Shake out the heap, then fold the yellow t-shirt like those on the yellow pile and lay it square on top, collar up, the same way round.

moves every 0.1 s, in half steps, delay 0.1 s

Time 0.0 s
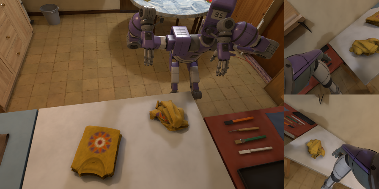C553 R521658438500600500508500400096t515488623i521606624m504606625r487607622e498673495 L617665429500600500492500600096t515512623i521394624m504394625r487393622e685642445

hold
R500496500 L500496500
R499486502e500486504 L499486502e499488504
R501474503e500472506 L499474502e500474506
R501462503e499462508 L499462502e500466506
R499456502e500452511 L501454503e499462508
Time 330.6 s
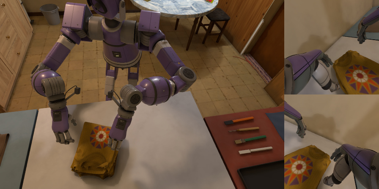C553 R436679331514599503503503400063t515508624i521586625m504586625r488586621e384667404 L483679326486599506524497597062t515492624i521415625m504414625r487414621e560646384

R496500522500500500500 L506498519
R500500506 L502500505
hold
hold
R500500500 Li500499500
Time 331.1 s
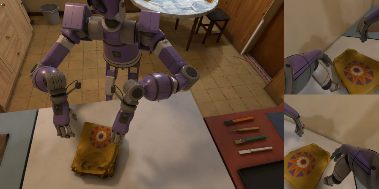C553 R435679336515599502503502400063t515508624i521586625m504586625r488586621e381668406 L485679330487599505524498597062t515492624i521415625m504414625r487414621e563647386

Lt516491501i501490499m500496501r500499500
Lt543468494i502472494m500481501r499490500
Lt555444478i504455482m500457495r498468495
Lt538428460i505458478m500447485r497458488
Lt500430455m500458481r496455478
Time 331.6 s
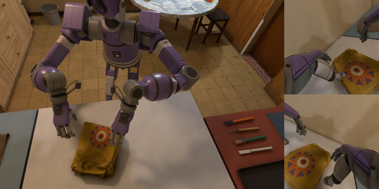C553 R435679336515599502503502400063t515508624i521586625m504586625r488586621e381668406 L485679330487599505524498597060t556466620i523388620m504395627r486402622e563647386

Lt486455469i502489491r497471481
Lt484480487i501492492m501490491r498486489
Lt491494497m501493494r499495495
R499500502 L499502502498500499500t495497499m500495495r500498497
R493500506497500501500 L498506506494498498500m500496496r500498498
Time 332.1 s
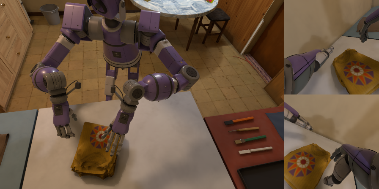C553 R435679336515599502503502400063t515508624i521586625m504586625r488586621e381668406 L485679330487599505524498597029t558398576i527358599m504350606r482357600e563647386

R488500515496500500500 L496512509492496499500
R484500520496500500500 L495516513490496498500m500499499
R483500522496500500500 L493520514486494497500
R481500523496500500500 L491524514484494496500t501500500
R479500526496500500500 L488528515484494496500
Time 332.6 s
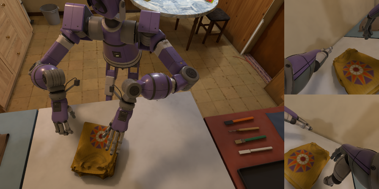C553 R432679340514599499503498400063t515508624i521586625m504586625r488586621e377669411 L484682333488599496521506598029t555396575i527357597m504347602r482355597e564649388

R479500528496500500500 L484530515484492496500
R478502530494500500500 L482532515482492496500t497499500e484522496
R478500530494500500500e468496535 L481534512482492496500e481522495
R480500531495500502500 L479536511482492496500
R480500531495500502500 L479538511482492496500t501500500
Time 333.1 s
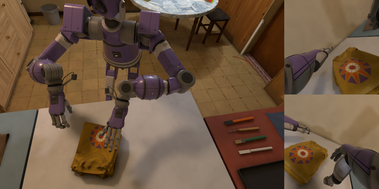C553 R426679348513599492503492400063t515508624i521586625m504586625r488586621e368669421 L479691336493597478514523596029t554396574i527357597m504347602r482355598e559657387

R480500531496500500500 L478538509482494496500
R482502530496500500500 L476538506484496498500
R483502528496500500500 L474540505483498500500t501500500
R484500526496500499500 L474536505484500503500
R485500524496500499500 L474536505484500503500
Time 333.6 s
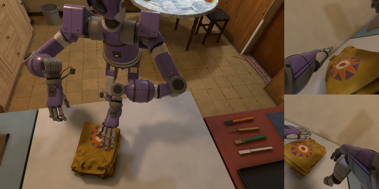C553 R421679356512598488502487401063t515508624i521586625m504586625r488586621e362668431 L473702338496593462510538592029t556396574i527357597m504347602r482355598e552667388

R487500523496500500500 L473536503487500501500t497499500e477524504
R490500520 L477530500489502502500t496499500e480518501
R494500511 L487516500t497499500
L497506501498500499500t501500500
hold
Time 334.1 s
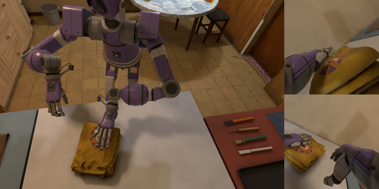C553 R418679361512598485502485401063t515508624i521586625m504586625r488586621e358667437 L468709338495588454510547588028t553395574i527357597m504347602r482355598e548672389

hold
L500502500t501501500
L500506500
L500510500t501500500
L500512500t500499500
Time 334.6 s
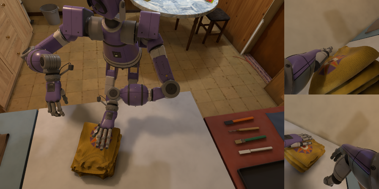C553 R418679361512598485502485401063t515508624i521586625m504586625r488586621e358667437 L468710338495588453510547588030t556397574i527357597m504347602r482355598e548672389

L500512500
L500510500
L500510500
L500512500
L500512500
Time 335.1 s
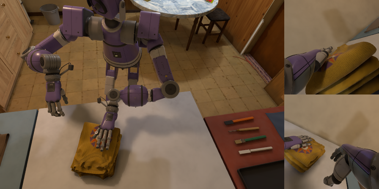C553 R418679361512598485502485401063t515508624i521586625m504586625r488586621e358667437 L468712338495588453510547588029t555396574i527357597m504347602r482355598e548673390

L500512500
L500512500
L500510500
L500510500
L500512500
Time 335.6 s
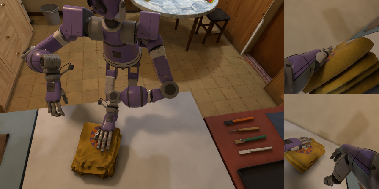C553 R418679361513598485502485401063t515508624i521586625m504586625r488586621e358667437 L468715338495588453510547588029t555396574i527357597m504347602r482355598e548675391

L500512500
L500510500
L500512500
L500512500e498500499
L500512500e498498499
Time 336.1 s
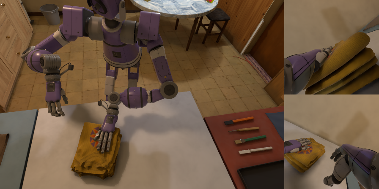C553 R418679361513598485502485401063t515508624i521586625m504586625r488586621e358667437 L468719338495588453510547588029t555396574i527357597m504347602r482355598e547676391

L500510500
L499512502
L500512500
L500512500
L500512500
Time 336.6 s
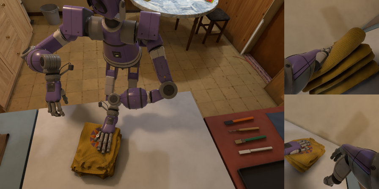C553 R418679361512598485502485401063t515508624i521586625m504586625r488586621e358667437 L468722338495588453510547588029t555396574i527357597m504347602r482355598e547676392

L500512500
L500514500t500501501
L502516501t501501501
L500500500500500500500
L502498501
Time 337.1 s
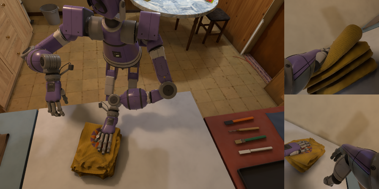C553 R418679361512598485502485401063t515508624i521586625m504586625r488586621e358667437 L467723338494588453510547588029t555396574i527357597m504347602r482355597e547678392

hold
hold
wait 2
L502488501
L502474501
L501464498
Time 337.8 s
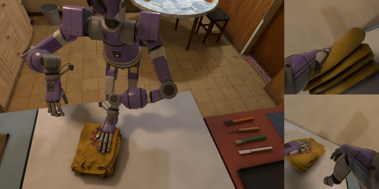C553 R418679361513598485502485401063t515508624i521586625m504586625r488586621e358667437 L468721338495588453510547588030t556396575i527357597m504347602r482355597e547677392

L501458498501500498500
L501456498503500499500e503478486
L503456499503500499500e506476485
L507450503504500500500e509476488
L512448509509500499500e512474490
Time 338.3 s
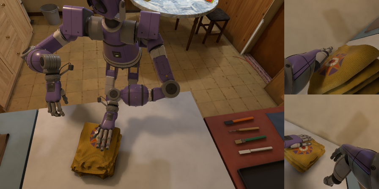C553 R418679361513598485502485401063t515508624i521586625m504586625r488586621e358667437 L468709338495589455510545588030t556396575i527357597m504347602r482355597e548673390

L517446513509500499500e516472491
L522448515509500499500e521472495
L526452516509500499500e525472496
L528456517511502500500
L530460516513504500500
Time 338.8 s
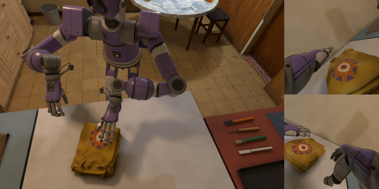C553 R418679361513598485502485401063t515508624i521586625m504586625r488586621e358667437 L475694342495593464511537592030t556396575i527357597m504347602r482355597e556664388

L536462513512506502500
L540466513512508502500
L541468511513510505500
L543472512513508505500
L546474513512506502500
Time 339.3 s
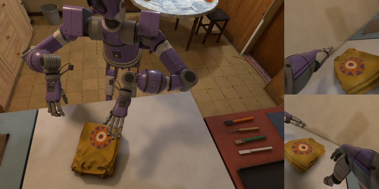C553 R418679361513598485503485401063t515508624i521586625m504586625r488586621e358667437 L484686346491596474517527595030t556396575i527357597m504347602r482355597e566657392

L546476513510508502500e551460534
L545480511509508504500
L545484511509506504500
L543486510509506504500
L540490508509504504500
